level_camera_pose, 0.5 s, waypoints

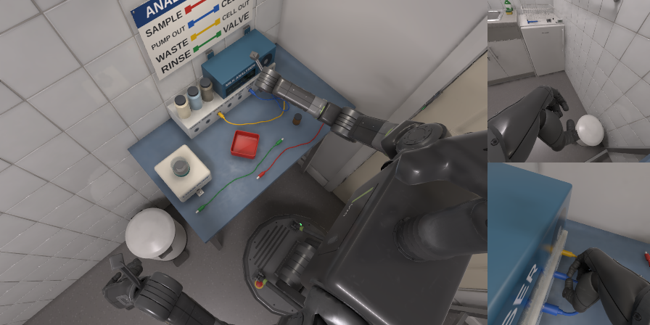R 95 929 707, -35 91 20, 79 17 59, 0, tips 17 38 106, 19 53 108, 7 45 65, -10 42 57, -22 41 52. L -296 759 13, -25 80 55, 78 -17 60, 9, tips 18 -30 107, 17 -65 108, 6 -44 74, -10 -40 66, -21 -39 60. Base. Camera 958, 1 93 38, 100 -1 0
R524732427465591520579517559000t500500500i500500500m500500500r500500500l500500500 L426690253475580555578483560009t500500500i500500500m500500500r500500500l500500500 B500500500

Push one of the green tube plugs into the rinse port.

R521725416458588521571517569007t501493500i499509499m499499510r500499507l501499507 L426690253475580555578483560010t500501500r500499500l501500499
